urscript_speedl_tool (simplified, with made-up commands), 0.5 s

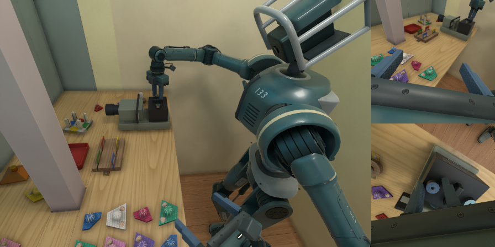R -108 483 875, -1 100 1, 76 2 -65, 34. L 65 423 234, -62 26 74, 78 9 62, 110. Base. Camera 1547, 4 60 80, 100 -7 0

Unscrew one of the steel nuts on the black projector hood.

right: speedl(in_tool([0.000, -0.001, 0.000, 0.00, 0.00, 2.05]), a=5)
right: rq_move(176)
left: speedl(in_tool([0.000, 0.000, 0.000, 0.00, 0.00, 0.00]), a=5)
left: rq_move(0)
set_base([0.000, 0.000, 0.000])
